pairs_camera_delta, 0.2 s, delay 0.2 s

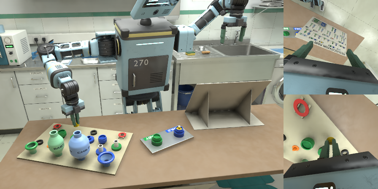R -363 154 1158, 1 90 44, 68 -33 66, 11. L 490 -297 1145, 1 90 44, 95 -14 27, 110. Base. Camera 700, -1 -90 -43

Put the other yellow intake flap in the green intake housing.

R: position x=+106 y=+10 z=-27 rotation rx=+0.1 ry=+0.0 rz=-0.1 grip=-2 | L: position x=+0 y=+0 z=+0 | base forward=+0 left=+0 turn_left=+0.0
